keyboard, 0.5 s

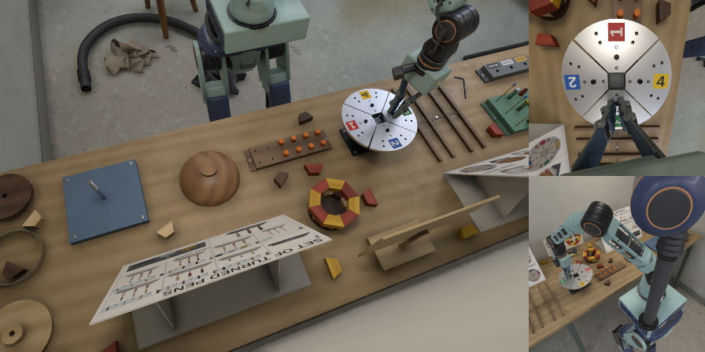R 432 719 591, -1 100 0, -57 0 82, 8. Base. Camera 1662, 7 89 45, 100 -8 0

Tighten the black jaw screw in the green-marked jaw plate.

> e38 x8
